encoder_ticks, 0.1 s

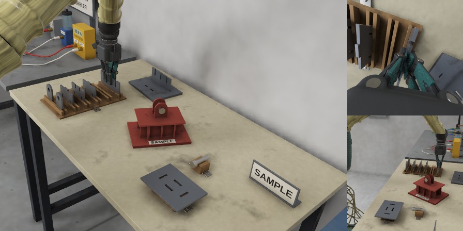R joints 122 8 27 87 -39 -46 -29, 827 -75 63, 0 0 -100, 92 -40 0, 6. Torso joints 665. Base. Camera -286 -851 708, 79 34 -51, 44 -90 8
3436,2140,2352,3040,1607,1523,1721,6,665,0,0,2048

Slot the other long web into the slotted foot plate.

3440,2144,2358,3043,1601,1517,1725,0,665,0,0,2048
